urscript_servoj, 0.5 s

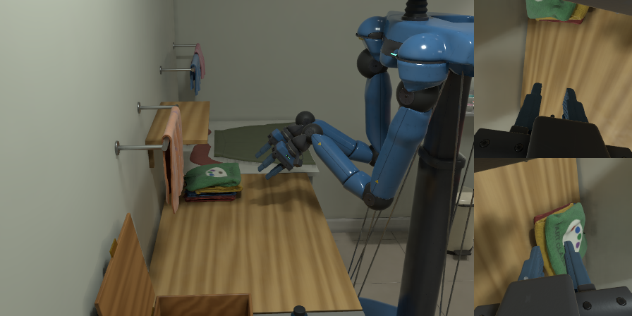R joints 6 -15 137 8 -74 -96, 479 -227 177, 75 6 -66, 67 0 75, 32. L joints -52 8 113 -34 -85 -47, 478 -97 178, 75 -5 -66, -67 0 -75, 32. Torso joints 686. Base. Camera 621 1522 901, -2 -92 -38, -100 3 -1
servoj([0.1007, -0.2543, 2.3824, 0.1373, -1.2935, -1.6754]) # right
rq_move(168) # right
servoj([-0.9156, 0.1418, 1.9664, -0.5996, -1.4875, -0.8184]) # left
rq_move(167) # left
set_torso([0.686])
set_base([0.000, 0.000, 0.0000])

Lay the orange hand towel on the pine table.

servoj([0.1066, -0.2550, 2.3820, 0.1426, -1.2928, -1.6797]) # right
servoj([-0.9182, 0.1441, 1.9631, -0.6016, -1.4882, -0.8170]) # left
set_base([-0.020, 0.124, 0.0039])
